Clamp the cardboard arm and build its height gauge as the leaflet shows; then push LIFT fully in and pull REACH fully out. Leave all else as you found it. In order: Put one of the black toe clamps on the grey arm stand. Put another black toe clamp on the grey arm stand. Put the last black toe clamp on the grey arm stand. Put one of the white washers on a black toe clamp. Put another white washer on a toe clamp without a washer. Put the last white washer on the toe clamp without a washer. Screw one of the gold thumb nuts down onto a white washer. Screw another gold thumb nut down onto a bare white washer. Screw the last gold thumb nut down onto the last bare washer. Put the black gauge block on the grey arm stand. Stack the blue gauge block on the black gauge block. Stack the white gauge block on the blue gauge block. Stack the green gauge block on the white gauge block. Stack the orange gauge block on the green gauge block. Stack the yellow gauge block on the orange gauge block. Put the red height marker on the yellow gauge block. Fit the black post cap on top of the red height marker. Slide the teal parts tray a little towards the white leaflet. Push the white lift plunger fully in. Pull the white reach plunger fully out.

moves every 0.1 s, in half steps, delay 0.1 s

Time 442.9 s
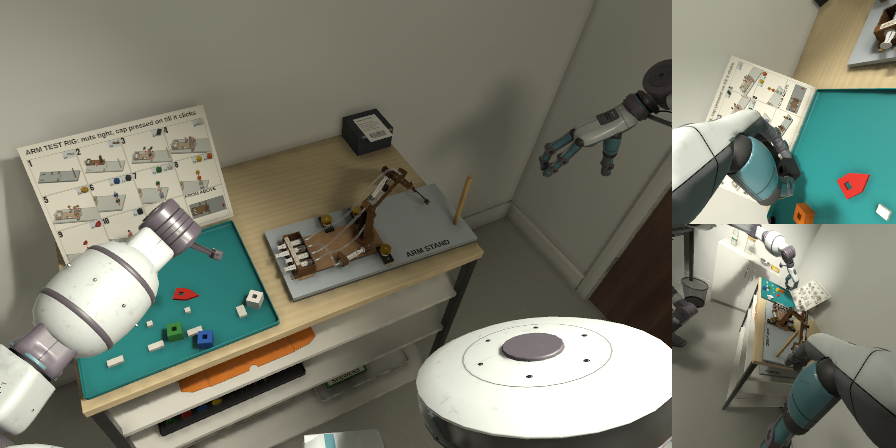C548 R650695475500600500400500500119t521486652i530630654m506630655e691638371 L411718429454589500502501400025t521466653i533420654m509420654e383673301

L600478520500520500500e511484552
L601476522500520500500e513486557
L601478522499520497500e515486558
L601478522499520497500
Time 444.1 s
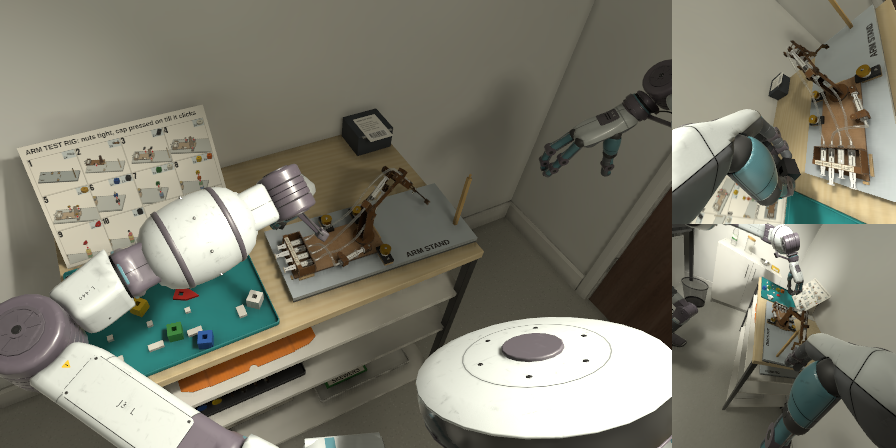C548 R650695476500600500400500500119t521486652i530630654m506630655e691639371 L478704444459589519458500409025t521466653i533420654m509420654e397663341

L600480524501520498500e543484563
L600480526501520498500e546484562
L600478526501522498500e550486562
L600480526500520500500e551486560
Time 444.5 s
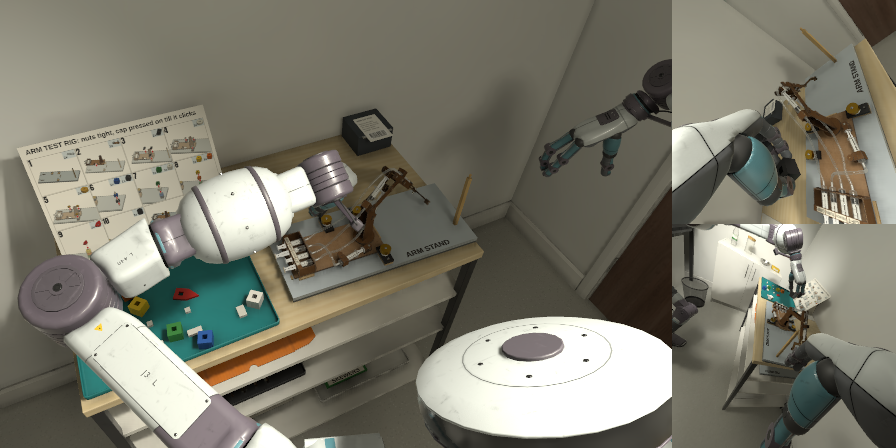C548 R650695476500600500400500500119t521486652i530630654m506630655e691638371 L501699449463589525444500417025t521466653i533420654m509420654e407659356

L599480528500520500500e557486562
L599480528501520498500e560488555
L599482528501520498500e560492555
L599482528503522499500e563492552
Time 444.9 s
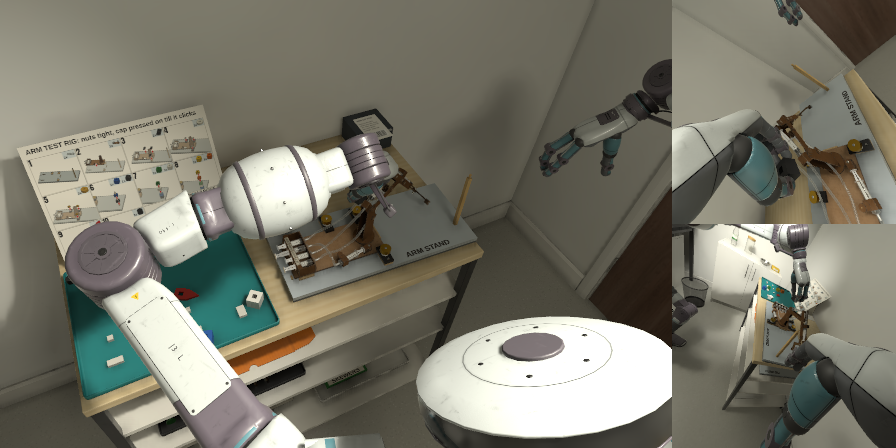C548 R650695476500600500400500500119t521486652i530630654m506630655e691639371 L523695456467590530432500426025t521466653i533420654m509420654e420656370

L600482526501522498500e563492552
L597482527500520500500e569490548
L599484528500520500500e570492544
L601486529503520499500e571494542
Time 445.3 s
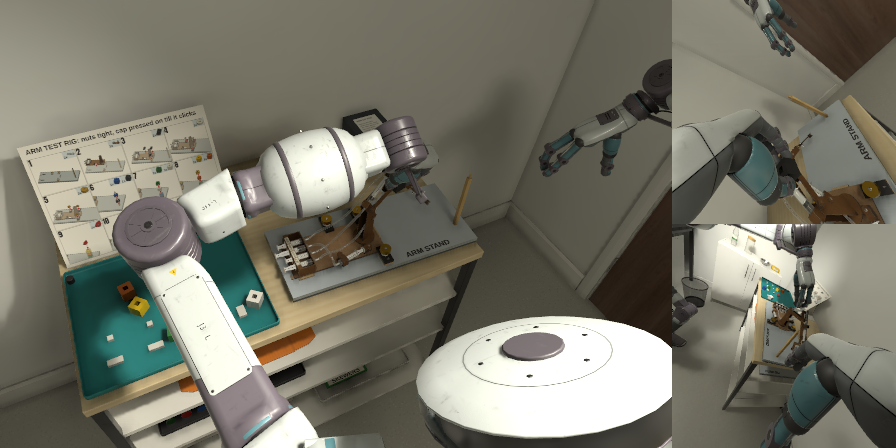C548 R650695476500600500400500500119t521486652i530630654m506630655e691638371 L545691462472590535422500438025t521466653i533420654m509420654e435654381

L599486528501520498500e573498539
L596486529501520498500e573500539
L593490527501520498500e572500534
L583494525503518499500e566500529
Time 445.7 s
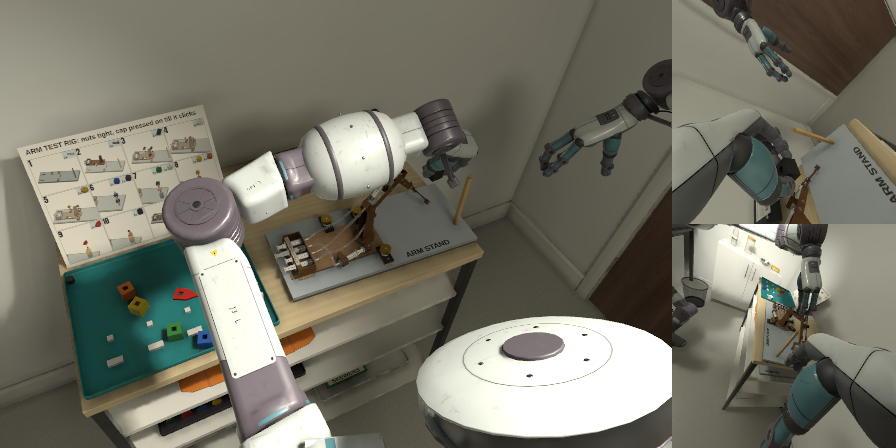C548 R650695476500600500400500500119t521486652i530630654m506630655e691638371 L567688468478590538413500450025t521466653i533420654m509420654e452652390

L569496522503514499500
L550500514501510498500
L535502510501508498500
L522506509503506499500
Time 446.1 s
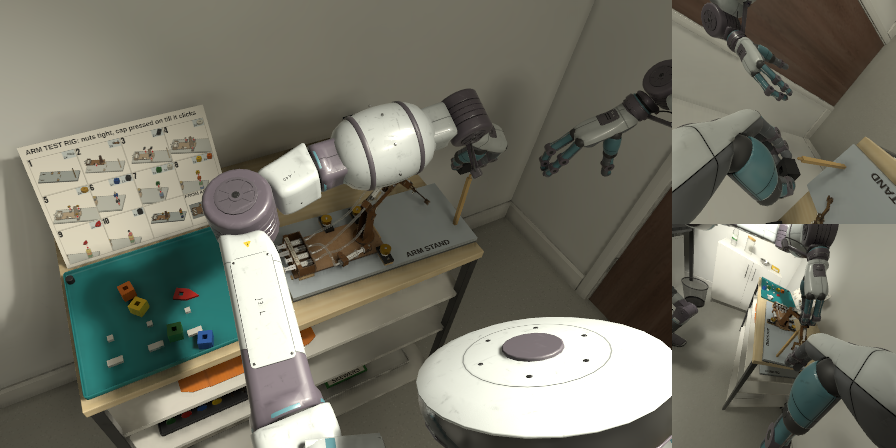C548 R650695476500600500400500500119t521486652i530630654m506630655e691639370 L583687473482590541408500460025t521466653i533420654m509420654e465653396

L517508505502504501500
L512508503500504500500
L507508503
hold
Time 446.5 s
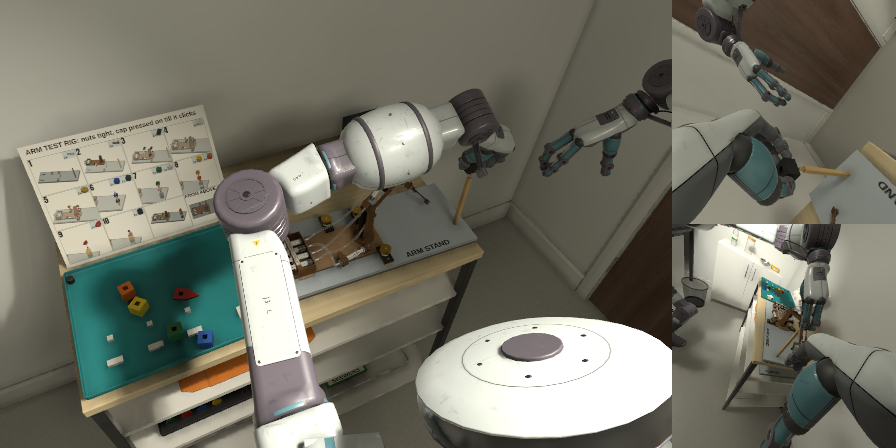C548 R650695476500600500400500500119t521486652i530630654m506630655e691639371 L587688474484589542407500464025t521466653i533420654m509420654e469655397

L502502501
hold
hold
hold
L503506497502500501500
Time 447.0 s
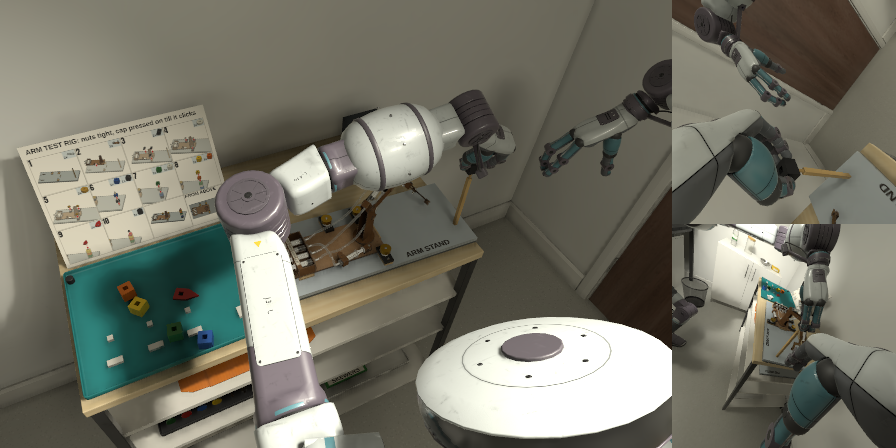C548 R650695476500600500400500500119t521486652i530630654m506630655e691639371 L587689475484589542407500464025t521466653i533420654m509420654e469655397

L504514495503498499500
L504518495
L501516498
L500514500e500498500
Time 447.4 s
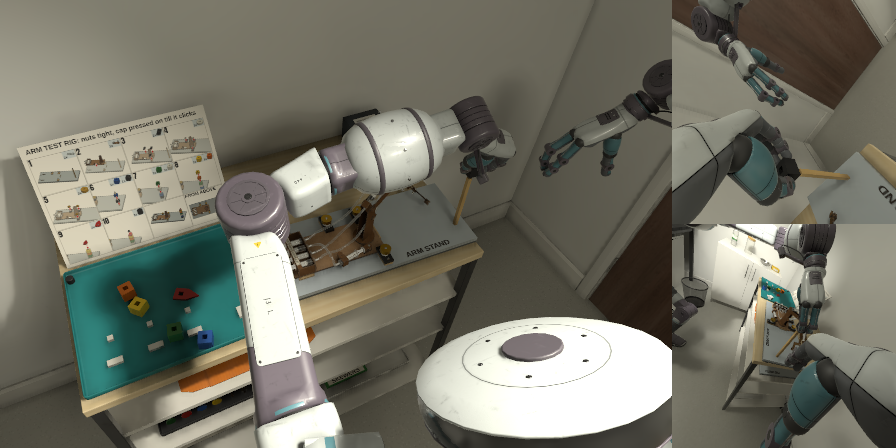C548 R650695476500600500400500500119t521486652i530630654m506630655e691639371 L588691474484589543407501463025t521466653i533420654m509420654e469656397

L500512500
L501508498
L500508500
L500506500
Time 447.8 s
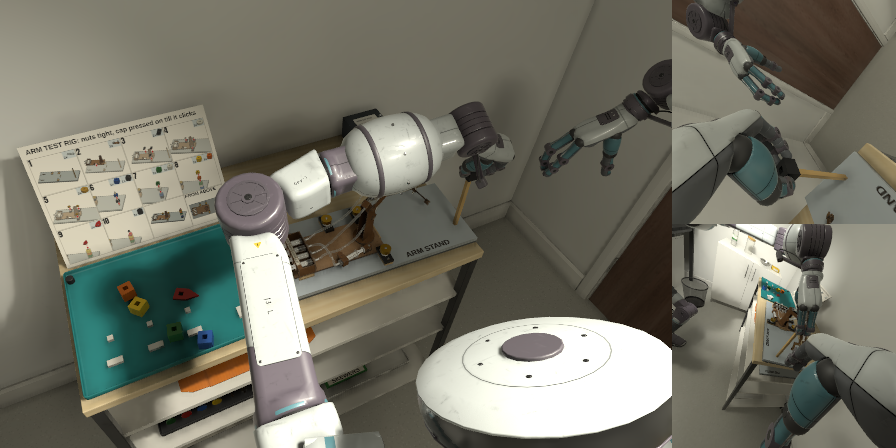C548 R650695476500600500400500500119t521486652i530630654m506630655e691639371 L588694474484589543407501463025t521466653i533420654m509420654e469657397

L500506500
hold
hold
hold
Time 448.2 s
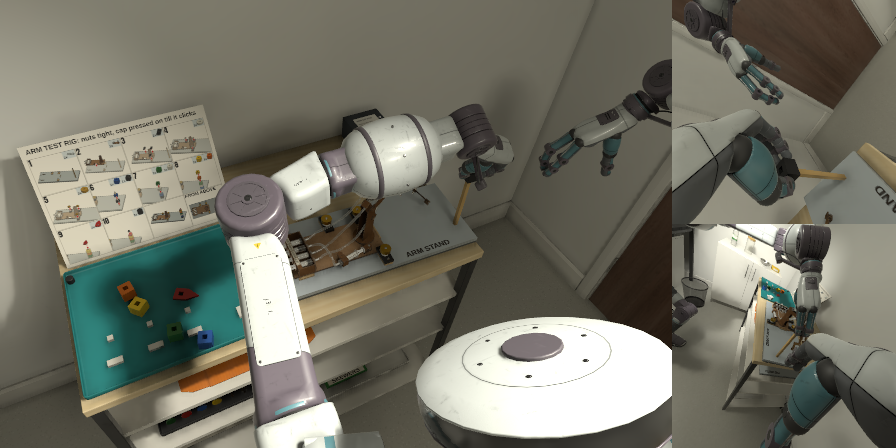C548 R650695476500600500400500500119t521486652i530630654m506630655e691639371 L588695474484589543407501463025t521466653i533420654m509420654e468657397

L500528500t502487497
L500556500
L501578503
L502580501e497538503
